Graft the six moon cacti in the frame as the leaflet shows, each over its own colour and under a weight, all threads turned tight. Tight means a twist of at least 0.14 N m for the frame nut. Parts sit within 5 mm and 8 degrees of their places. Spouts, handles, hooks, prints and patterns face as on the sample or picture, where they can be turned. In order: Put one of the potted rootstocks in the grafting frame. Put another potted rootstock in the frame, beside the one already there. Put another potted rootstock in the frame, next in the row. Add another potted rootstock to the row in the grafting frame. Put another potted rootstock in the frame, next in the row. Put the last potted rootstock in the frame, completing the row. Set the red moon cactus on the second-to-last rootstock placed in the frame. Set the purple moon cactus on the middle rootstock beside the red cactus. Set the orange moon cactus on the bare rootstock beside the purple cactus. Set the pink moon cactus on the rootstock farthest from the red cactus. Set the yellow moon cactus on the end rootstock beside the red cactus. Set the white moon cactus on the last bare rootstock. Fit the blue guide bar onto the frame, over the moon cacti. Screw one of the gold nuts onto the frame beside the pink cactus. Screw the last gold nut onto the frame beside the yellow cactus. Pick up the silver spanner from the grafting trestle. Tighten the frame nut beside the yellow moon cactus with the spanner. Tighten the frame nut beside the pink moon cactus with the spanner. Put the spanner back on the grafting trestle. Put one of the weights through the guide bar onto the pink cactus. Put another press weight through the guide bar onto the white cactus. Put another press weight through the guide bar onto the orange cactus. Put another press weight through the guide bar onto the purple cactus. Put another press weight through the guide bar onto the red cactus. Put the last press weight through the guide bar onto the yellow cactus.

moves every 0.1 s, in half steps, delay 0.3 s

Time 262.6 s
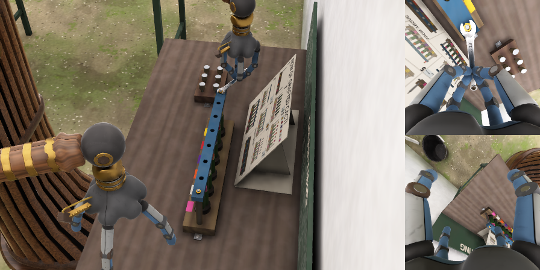C545 R449737411500600500517500598195t500390679i609500679m500609679r391500679e345679407 L527781607499600499400499504006t500512678i514498678m501487677r487503677e466698692

L504498493499508499500
hold
hold
L497496503499494499500
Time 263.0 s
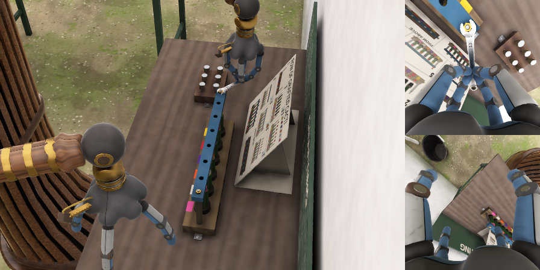C545 R449737411500600500517500598195t500390679i609500679m500609679r391500679e345679407 L529781604498600499402499519006t500513678i514498678m502488677r487504677e468697688

L493498507499490499500
L492498509499486499500
L490498510499486499500
hold
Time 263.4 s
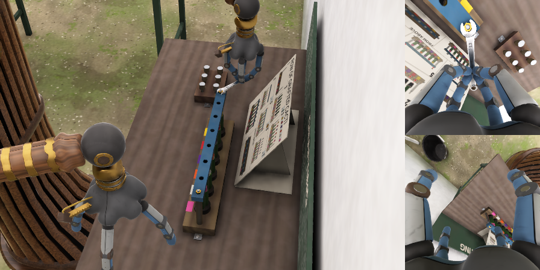C545 R449737411500600500517500598195t500390679i609500679m500609679r391500679e345679407 L529781604499600499402499518006t500513678i514498678m502487677r487503677e468697688

L497498506500498500500
L502498510
L506498517
L508498518
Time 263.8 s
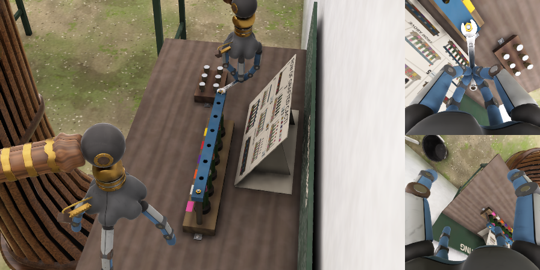C545 R449737411500600500517500598195t500390679i609500679m500609679r391500679e345679407 L528781606499600499401500511006t500513678i514498678m502487677r488503677e466697690

L506496517
L502484504
L495470485500498500500
L487470452
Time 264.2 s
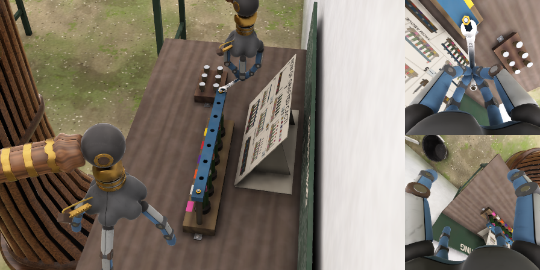C545 R449737411500600500517500598195t500390679i609500679m500609679r391500679e345679407 L530781608499600499401499511006t500512678i514498678m502487677r488503677e466697691

L481480424500498500500e528502444
L478492407500496500500
L476500400500496500500
L476500400500496500500
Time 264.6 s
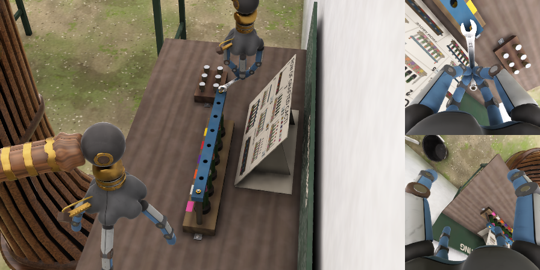C545 R449737411500600500517500598195t500390679i609500679m500609679r391500679e345679407 L528776599499600499400499509006t500512678i514498678m502487677r488503677e469695685

L475500402500496500500
L475500402499496499500
L475500399497496500500
L476502400497496500500
